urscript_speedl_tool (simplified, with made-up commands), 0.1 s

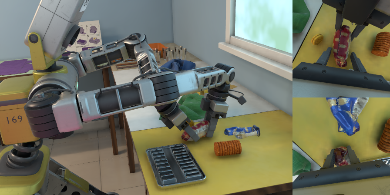R 179 494 954, -25 97 -4, 14 0 -99, 37. L 117 489 934, 55 82 18, 31 0 -95, 61. Base. Camera 514, -3 35 94, 100 7 0

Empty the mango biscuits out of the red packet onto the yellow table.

right: speedl(in_tool([0.000, 0.000, 0.000, 0.00, 0.00, 0.00]), a=5)
right: rq_move(178)
left: speedl(in_tool([0.000, 0.000, 0.000, 0.00, 0.00, 0.00]), a=5)
left: rq_move(117)
set_base([0.000, 0.000, 0.00])
